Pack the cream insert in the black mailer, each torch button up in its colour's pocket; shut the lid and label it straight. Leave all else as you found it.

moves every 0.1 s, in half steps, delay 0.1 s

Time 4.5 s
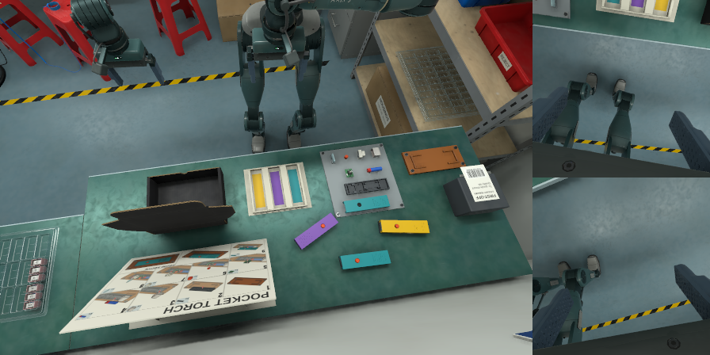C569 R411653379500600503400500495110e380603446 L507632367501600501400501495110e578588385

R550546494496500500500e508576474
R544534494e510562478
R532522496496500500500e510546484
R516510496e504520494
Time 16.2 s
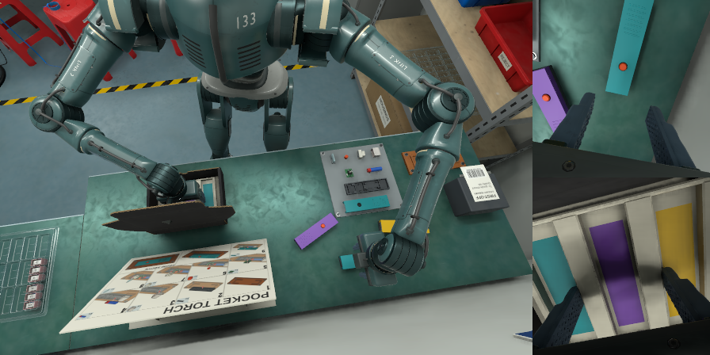C569 R436704304500600500401500485084e372632339 L561678258500600500513500401056e588609327

hold
hold
R500500500500500500510
R500500500500500500509
hold
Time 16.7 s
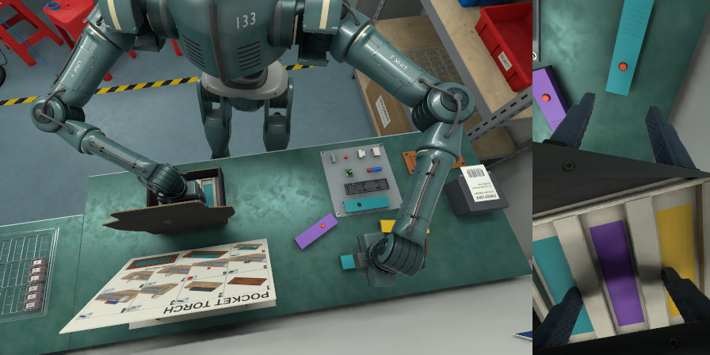C569 R436704304500600500401500485093e372632339 L561678258500600500513500401056e588609327

hold
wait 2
R500470502 L516522501
R499438504 L535546504
R499414504 L546562509
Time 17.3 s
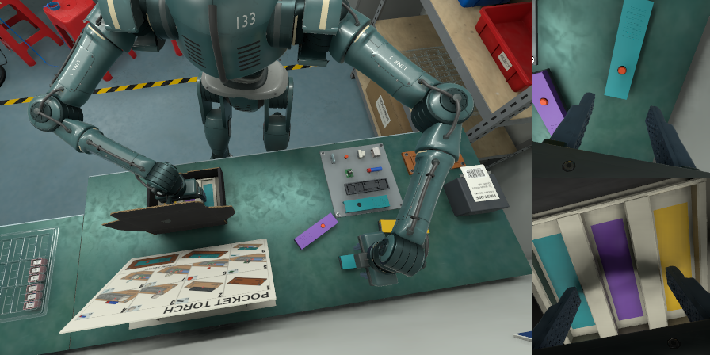C569 R436697304500600500401500484093e370629339 L565683258500600500513500401056e589611327

R495404509 L544566509
R479408518 L531560505
R454418528e454452530 L521556503
R429442538 L511550502
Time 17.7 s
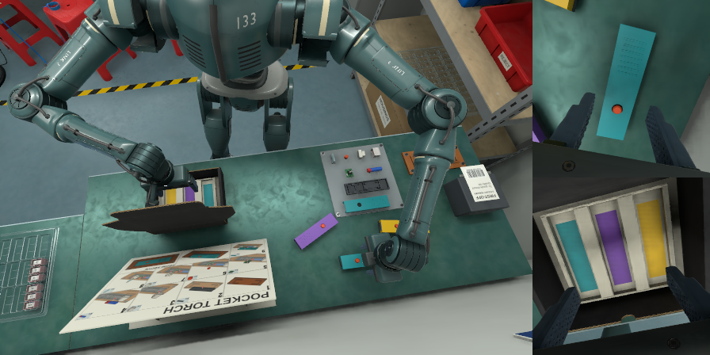C569 R431678308500600499401500485093e364620342 L572696259500600500513500401056e589616328

R416462546 L506544501500500500472
R409472549 L504526499
R408472547 L500510500
R414474546
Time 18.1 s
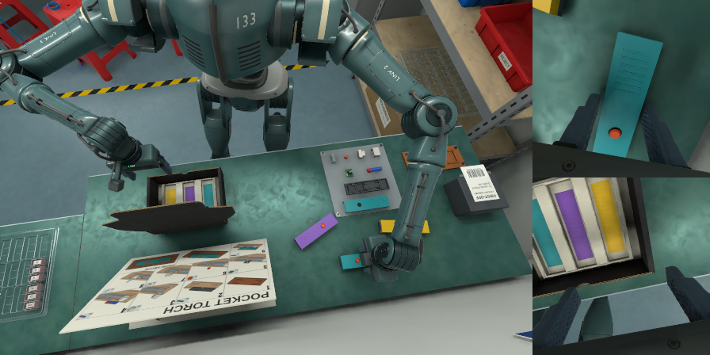C569 R412670318500600499401500484093e350614361 L573702260500600500513500401038e587619328

R420476543
R435480535502500500500 L500500500
R450486526
R472492513
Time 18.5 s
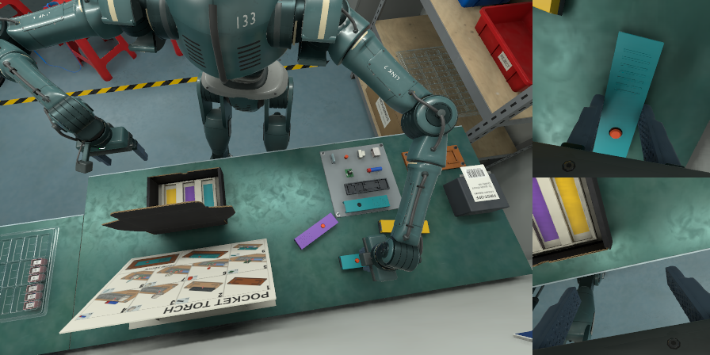C569 R397666326500600500401500484093e343609379 L573702260500600500513500401037e587619328

hold
hold
hold
L500470500
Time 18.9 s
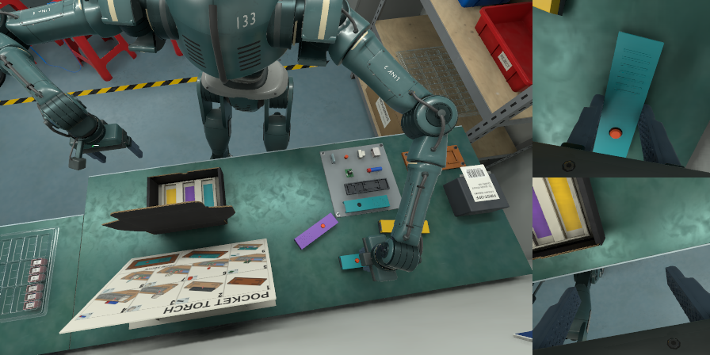C569 R396665326500600500401500484093e343609380 L573702260500600500513500401037e587619328

L496438501e516468510
L483416509500506500500e520458513
L469416519500512500500
L449434535500522500500
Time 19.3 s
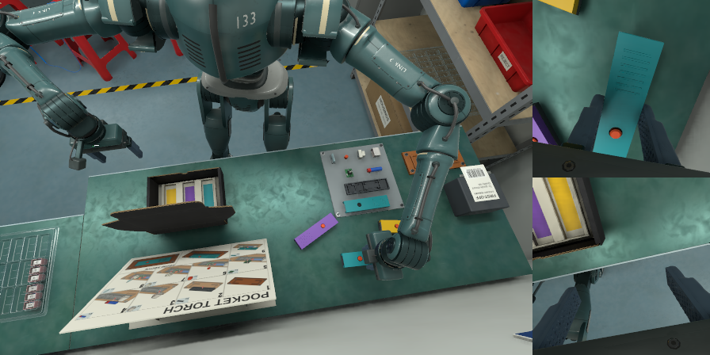C569 R396665326500600500401500485093e343608380 L570686262500600500508500400037e592612331

L429458552500532500500
L419480560500536500500
L417492562502536500500
L415498563502538500500e502494502
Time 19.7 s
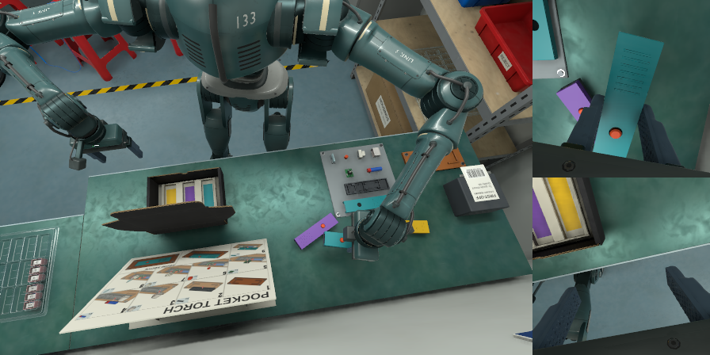C569 R396665326500600500401500485093e343608380 L553681274500600500483500401037e595610334

L415498563500538500500e495494493
L415496563500538500500
L413498563500538500500
L412498559502538502500
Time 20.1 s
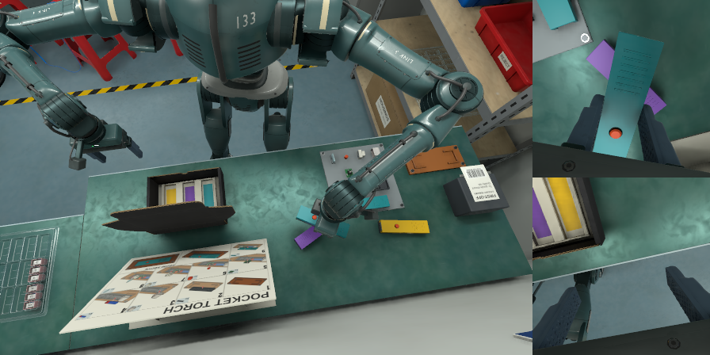C569 R396665326500600500401500484093e343609380 L534680288501600499455499411037e593609332

L410498555502538502500
L407498554500538500500e456504456
L405496550500538500500e450502451
L404496546500538500500e437506448
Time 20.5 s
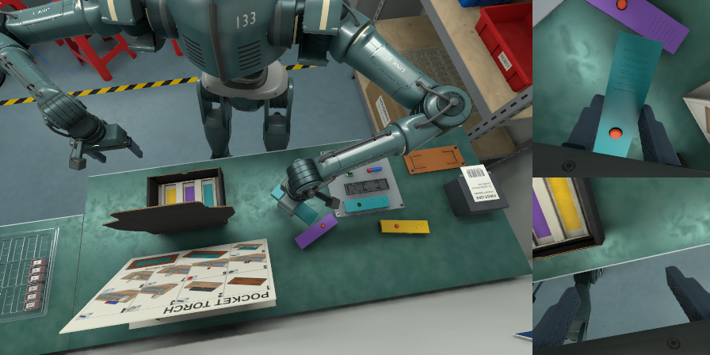C569 R396665326500600500401500484093e343608380 L514679299500600500431500427037e584610323

L404496542500538500500e429506447
L401496538500538502500e421502448
L400496535500538502500e415508453
L400496533500538500500e406510457
